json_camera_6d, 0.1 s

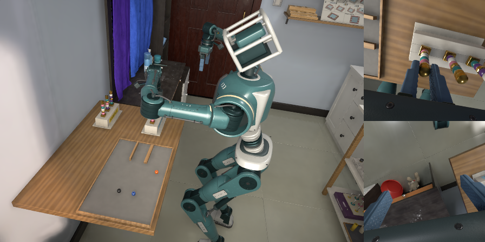R 130 -326 1521, -9 82 56, -34 50 -79, 110. L -151 -65 1362, -10 82 56, 16 -54 82, 18. Base. Camera 883, 10 -82 -57
{"right": {"position": [0.130, -0.326, 1.521], "rotation": [0.935, 0.267, -0.232, -0.341, 0.505, -0.793], "gripper": 0.110}, "left": {"position": [-0.151, -0.065, 1.362], "rotation": [-0.982, -0.169, 0.081, 0.161, -0.542, 0.825], "gripper": 0.018}, "base": [0.000, 0.000, 0.000]}

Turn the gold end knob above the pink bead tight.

{"right": {"position": [0.130, -0.326, 1.521], "rotation": [0.935, 0.267, -0.232, -0.341, 0.505, -0.793], "gripper": 0.110}, "left": {"position": [-0.151, -0.065, 1.362], "rotation": [-0.982, -0.169, 0.080, 0.160, -0.543, 0.824], "gripper": 0.030}, "base": [0.000, 0.000, 0.000]}
